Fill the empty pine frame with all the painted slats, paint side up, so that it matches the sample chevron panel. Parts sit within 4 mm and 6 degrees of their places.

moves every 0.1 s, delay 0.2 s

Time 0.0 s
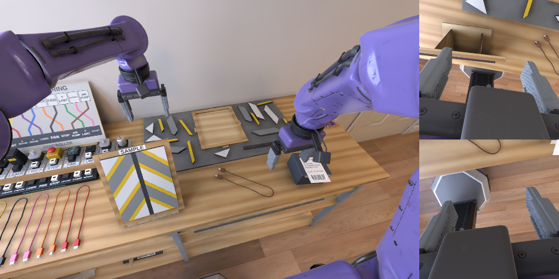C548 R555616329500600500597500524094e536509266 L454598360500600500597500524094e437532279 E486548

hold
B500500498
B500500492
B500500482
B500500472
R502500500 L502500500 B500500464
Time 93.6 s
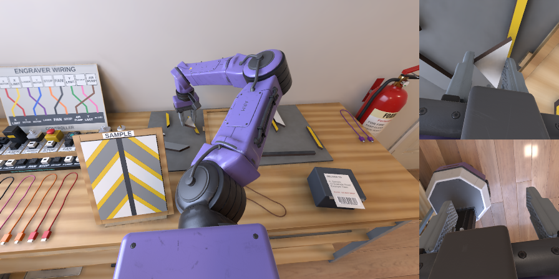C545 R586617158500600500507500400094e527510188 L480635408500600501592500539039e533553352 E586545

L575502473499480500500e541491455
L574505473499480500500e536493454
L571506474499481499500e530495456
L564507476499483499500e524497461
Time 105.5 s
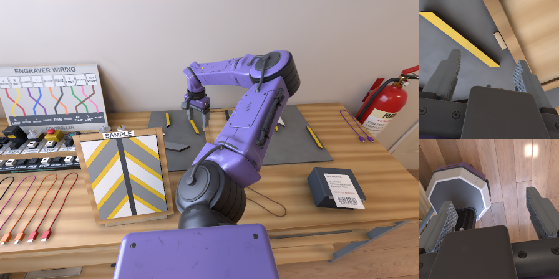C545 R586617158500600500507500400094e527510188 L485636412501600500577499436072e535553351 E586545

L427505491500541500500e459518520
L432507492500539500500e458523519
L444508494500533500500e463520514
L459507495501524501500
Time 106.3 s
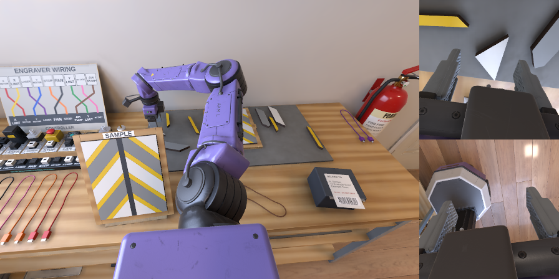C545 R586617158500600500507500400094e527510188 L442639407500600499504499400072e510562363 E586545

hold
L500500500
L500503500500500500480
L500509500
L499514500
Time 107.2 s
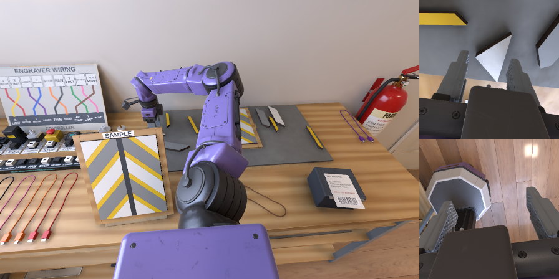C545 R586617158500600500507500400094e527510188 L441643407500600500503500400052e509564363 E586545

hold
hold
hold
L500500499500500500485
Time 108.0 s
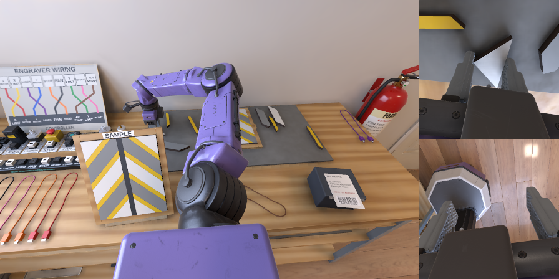C545 R586617158500600500507500400094e527510188 L441646407500600500503500400039e508565364 E586545

hold
L500496500
L500493500
L500487500
L501483500
L506482504500497500500
L515483508500494500500
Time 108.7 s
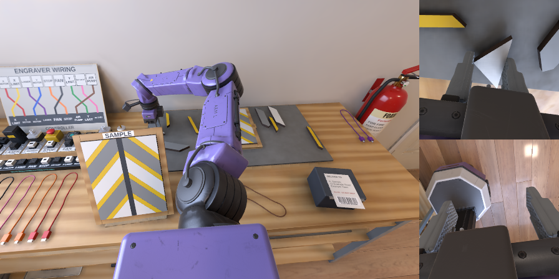C545 R586617158500600500507500400094e527510188 L441644407500600500503500400039e509564363 E586545

L531487518500487500500
L546490526500482500500
L558492533500477500500
L563492535500475500500
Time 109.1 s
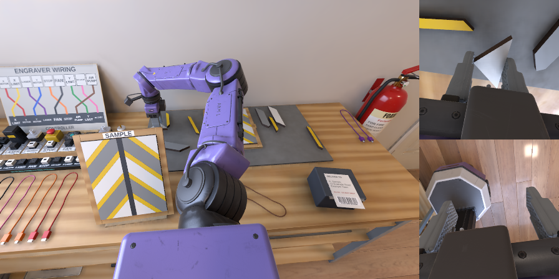C545 R586617158500600500507500400094e527510188 L446638409500600500510500400039e512561362 E586545

L564493536500475500500e520497494
L565496536500475500500
L565499536500475499500
L565503535500474499500
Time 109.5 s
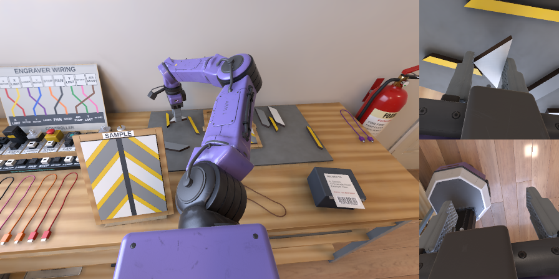C545 R586617158500600500507500400094e527510188 L467635421500600500537500407039e519558360 E586545

L561505534500475499500
L555507530500477500500
L542507523501483500500
L528506516501488500500
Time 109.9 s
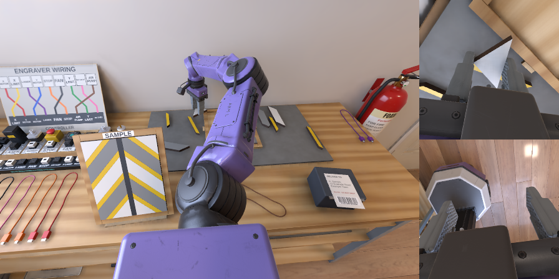C545 R586617158500600500507500400094e527510188 L489636433500600499563499423039e522560359 E586545

L514503508
hold
hold
hold
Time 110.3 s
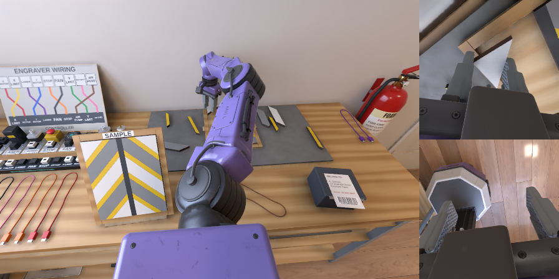C545 R586617158500600500507500400094e527510188 L501638440499600500576500435039e521564361 E586545

L500504500
L500508500
L500511500
L500510500
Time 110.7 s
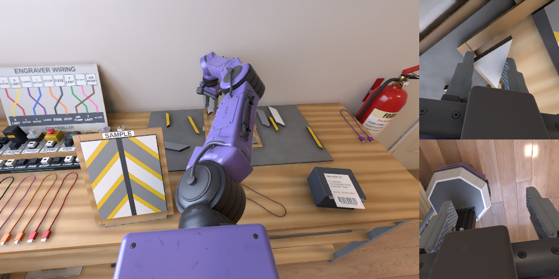C545 R586617158500600500507500400094e527510188 L501639440500600500576500435039e521564361 E586545

L500507500e502507501
L500505500
L500505500
L500505500
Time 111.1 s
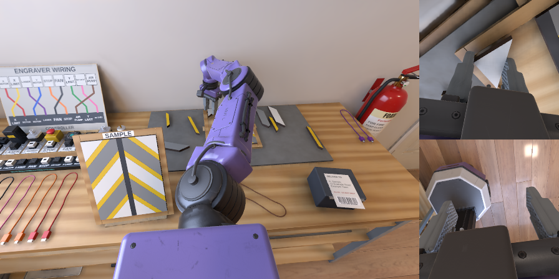C545 R586617158500600500507500400094e527510188 L501642440500600500576500435039e521566361 E586545

L498504501
L496502501
hold
hold
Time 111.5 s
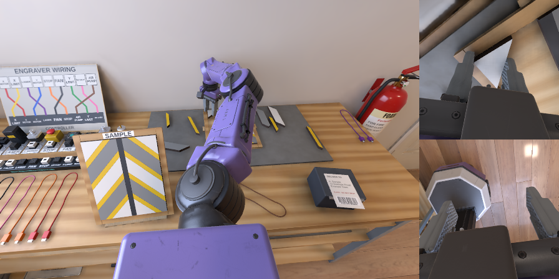C545 R586617158500600500507500400094e527510188 L501644440500600500576500435039e521567361 E586545

hold
L500499501500500500507
hold
hold
hold
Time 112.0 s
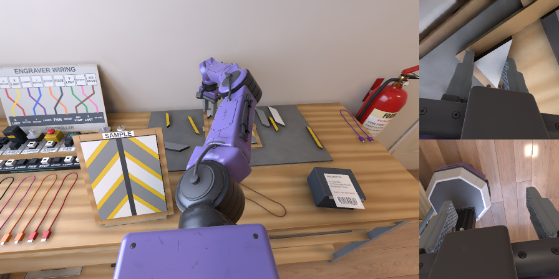C545 R586617158500600500507500400094e527510188 L500644441500600500576500435039e520568362 E586545

L500498499
L500493499
L496488499500498500500
L490484498500495500500
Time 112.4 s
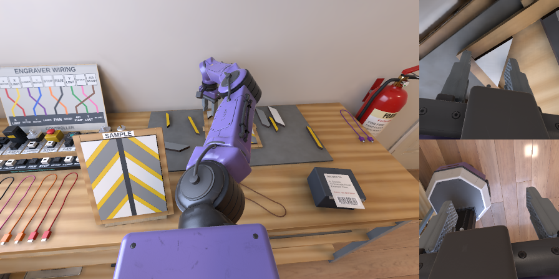C545 R586617158500600500507500400094e527510188 L500644441500600500576500435046e520568362 E586545

L477485494500487500497
L460488490500479500500
L445491487500471500500
L437492485500468500500
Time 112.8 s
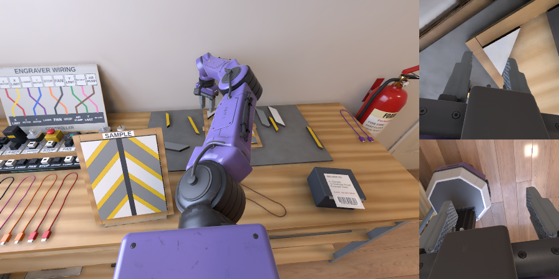C545 R586617158500600500507500400094e527510188 L496639440500600500581500442043e520565361 E586545

L434495484500466500500
L433498484500466500500
L435503484500466500500e474511506
L438507485500468500500e473516506
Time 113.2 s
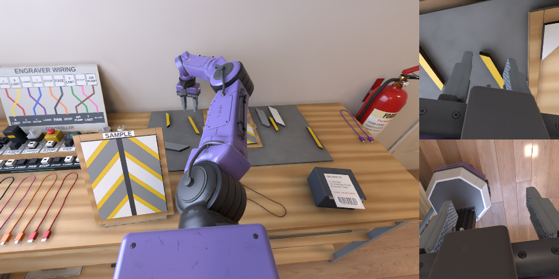C545 R586617158500600500507500400094e527510188 L474636435500600500597500477043e514563362 E586545

L449509488500474500500
L463508491500481501500
L479506495500489501500
L490502497
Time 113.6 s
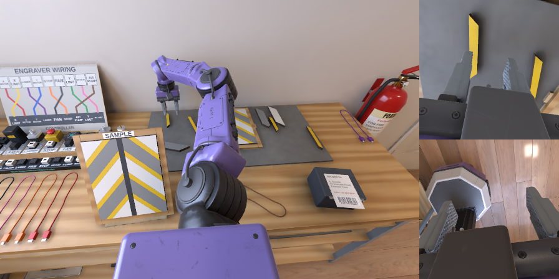C545 R586617158500600500507500400094e527510188 L454638430501600500599499513043e505567364 E586545

hold
hold
L500500500
hold
L500503500500500500481
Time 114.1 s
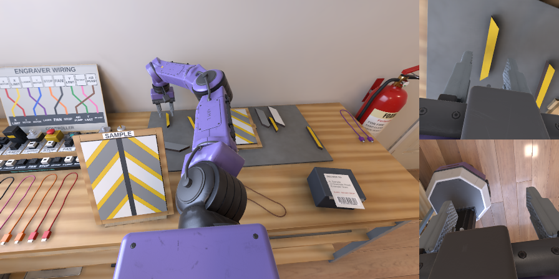C545 R586617158500600500507500400094e527510188 L450639429500600500598500520043e502569365 E586545

L500509500
L500513500
L500514500
L500512500
L500509500
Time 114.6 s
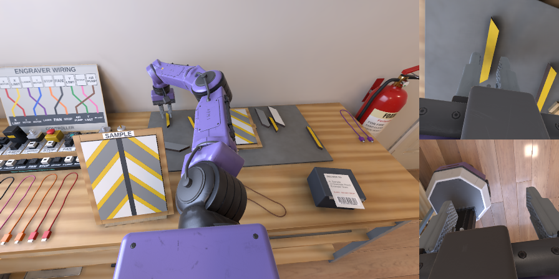C545 R586617158500600500507500400094e527510188 L450642429500600500598500520024e502570365 E586545

L500506500
L500503500
L500502500
hold
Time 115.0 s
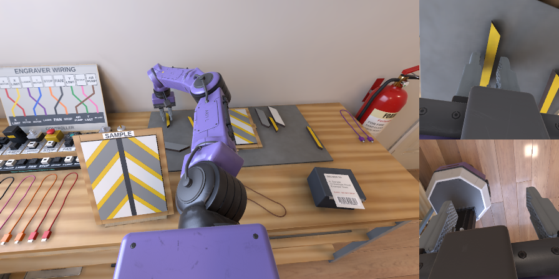C545 R586617158500600500507500400094e527510188 L450646429500600500598500520024e501571365 E586545

L500500500500500500485
hold
hold
hold
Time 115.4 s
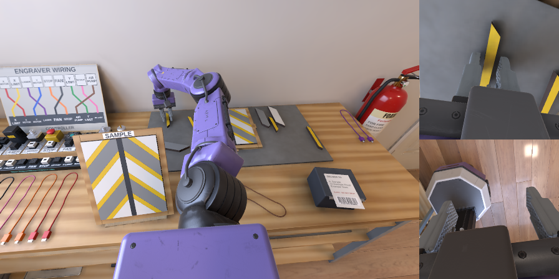C545 R586617158500600500507500400094e527510188 L450646429500600500598500520014e501571365 E586545

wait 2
L500496499
L500492500
L500487500
L501483500500499500500
L504482500500495500500
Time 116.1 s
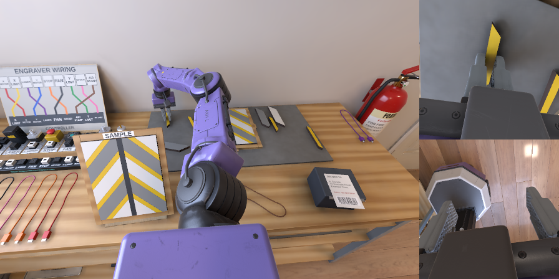C545 R586617158500600500507500400094e527510188 L450645429500600500598500520012e501571365 E586545

L509484500500489500500
L518489502500478500500
L527494503500469500500
L534496504500461500500
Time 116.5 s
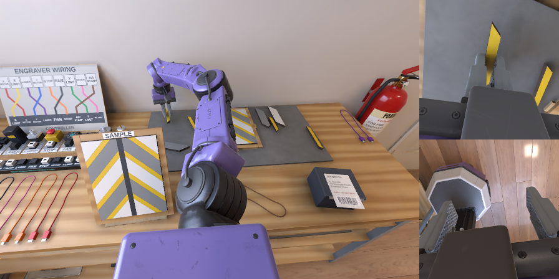C545 R586617158500600500507500400094e527510188 L451639429500600500597500525012e503569365 E586545

L537495504500458500500
L538493504500456500500
L538493505500456499500
L539494505500456499500
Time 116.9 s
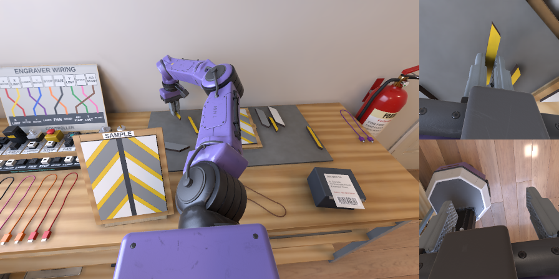C545 R586617158500600500507500400094e527510188 L462637430500600500578500563012e510565363 E586545

L539496505500456500500
L539497505500456500500e520496494
L539499504500456500500e519499495
L539500504500456499500e517499495
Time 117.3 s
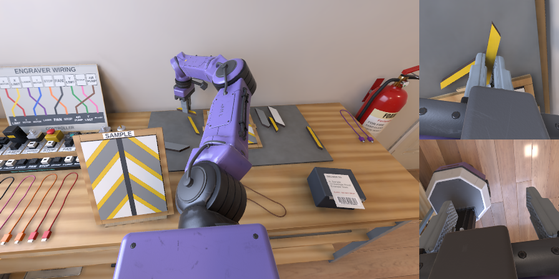C545 R586617158500600500507500400094e527510188 L475635432500600500535500594012e516561361 E586545

L539502504500456499500e516500495
L539503505500456499500
L538505505500457500500
L536505504500459500500
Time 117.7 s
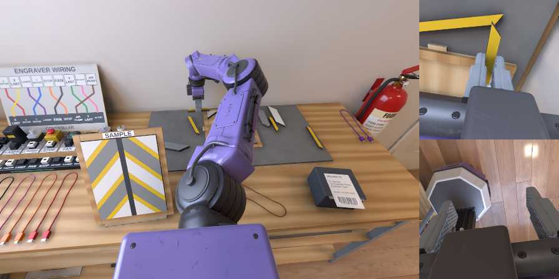C545 R586617158500600500507500400094e527510188 L489635434500600500483500599012e523560359 E586545

L533506504500462500500
L525505503500471500500
L517504502500480500500
L509502501500490500500
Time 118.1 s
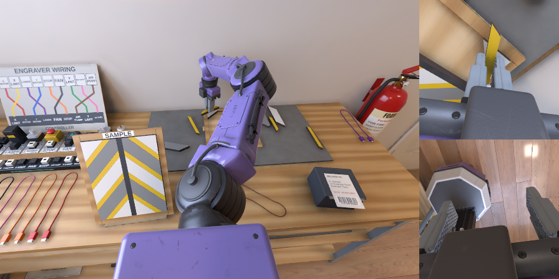C545 R586617158500600500507500400094e527510188 L502637435500600500438500578012e527561358 E586545

hold
L501500500500499499500
hold
hold
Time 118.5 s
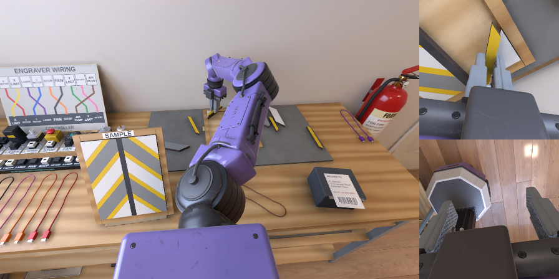C545 R586617158500600500507500400094e527510188 L506638436500600500425500566012e528562357 E586545

L499504500500499500500
L499508500
L499510499
L500510499
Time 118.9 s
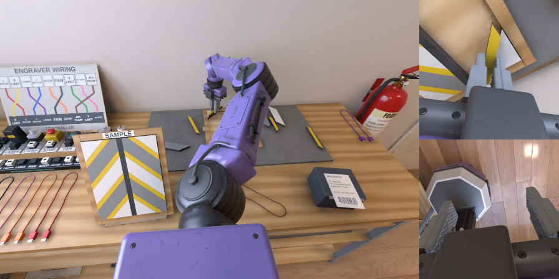C545 R586617158500600500507500400094e527510188 L506638436500600500424500565012e528562358 E586545

L500508500
L500506500
L500505500
L500505500
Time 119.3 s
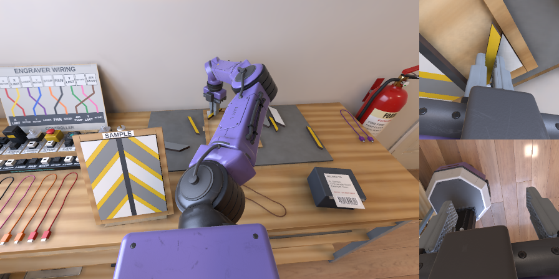C545 R586617158500600500507500400094e527510188 L506642436500600500424500565012e528563358 E586545

L499503501
L498502502
L498500502
Le501504500
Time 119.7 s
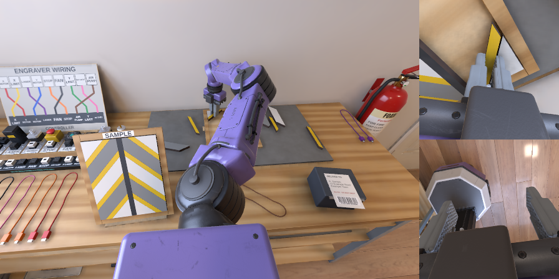C545 R586617158500600500507500400094e527510188 L506644436500600500424500565012e527564358 E586545

hold
hold
hold
L499500501500500501507
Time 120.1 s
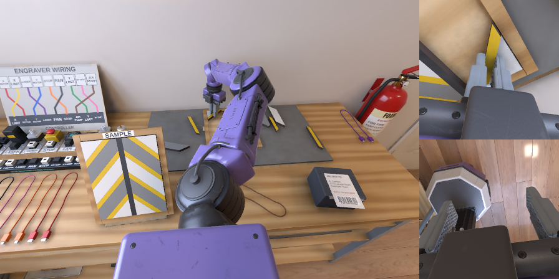C545 R586617158500600500507500400094e527510188 L506644436500600500424500565012e527565359 E586545

hold
hold
hold
L500499499
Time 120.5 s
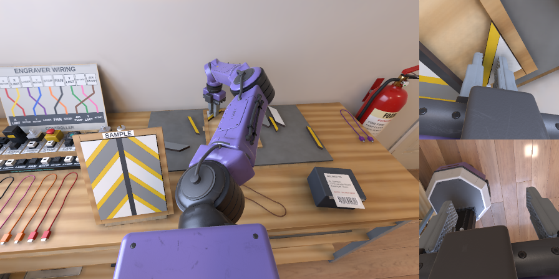C545 R586617158500600500507500400094e527510188 L505644436500600500424500565019e527565359 E586545

L500495500
L500490499
L496486494500503499500
L489484487500508499540
L477487473500517500540
